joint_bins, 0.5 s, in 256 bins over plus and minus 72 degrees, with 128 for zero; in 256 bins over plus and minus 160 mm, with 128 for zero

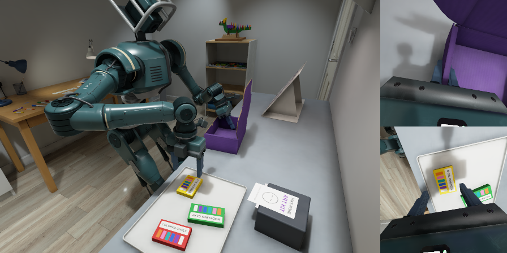R joints 64 72 -69 109 -98 89 -52, 411 -358 862, 0 0 -100, 100 -5 0, 76. L joints 24 20 -43 118 11 -99 48, 452 106 805, 50 0 -87, 1 -100 0, 9. Torso joints 346. Base. Camera 640 -808 1278, -38 80 -46, 91 41 -3

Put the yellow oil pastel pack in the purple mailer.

123 125 125 124 123 121 127 190 128 128 128 128 128 128 128 0 128 128 128 128
